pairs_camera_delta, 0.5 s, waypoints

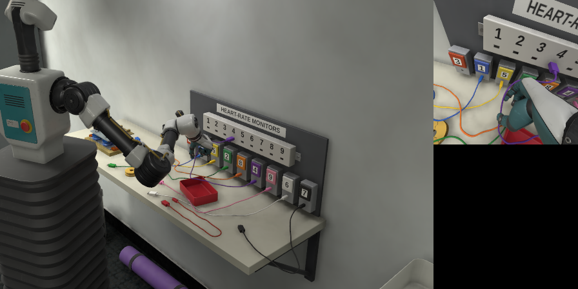R -82 45 1992, -26 75 60, 84 -14 53, 18, tips 15 24 124, 15 70 125, 6 44 74, -10 40 66, -21 39 60. Base. Camera 1829, 1 -91 -41

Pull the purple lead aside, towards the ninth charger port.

position x=-52 y=-32 z=+56 rotation rx=+10.5 ry=-16.1 rz=-8.6 grip=+1 thumb thumb_x=+0 thumb_y=+0 thumb_z=+0 index index_x=+0 index_y=+0 index_z=+0 middle middle_x=+0 middle_y=+0 middle_z=+0 ring ring_x=+0 ring_y=+0 ring_z=+0 little little_x=+0 little_y=+0 little_z=+0 | base forward=+0 left=+0 turn_left=+0.0
